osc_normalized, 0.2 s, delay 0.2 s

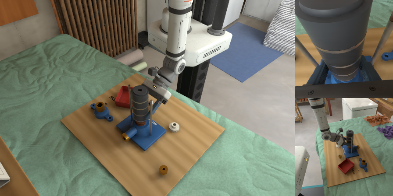R 497 289 913, 81 12 -58, 15 -99 0, 58. Camera 814 734 1538, -43 -56 -71, -79 61 0

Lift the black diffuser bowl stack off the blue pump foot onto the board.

[-0.002, -0.004, 0.225, 0.000, 0.000, 0.000, 0.12]
